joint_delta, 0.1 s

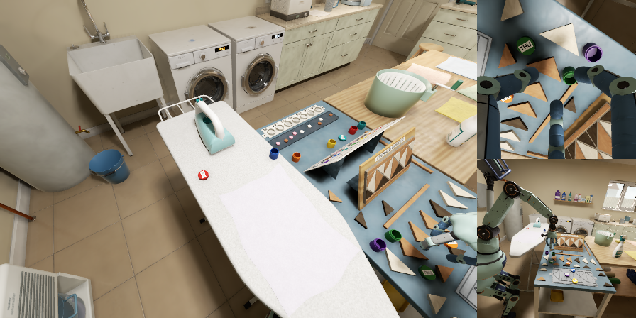R joints 11 19 99 3 53 -82, 461 -92 143, -1 1 -100, 36 93 0, 48, tips 0 -32 147, 28 16 147, -28 16 147. Torso joints 202. Base. Camera 38 256 665, 51 38 -77, 60 -80 0

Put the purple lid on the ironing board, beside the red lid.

R560551436508512472501t500500500i500500500m500500500
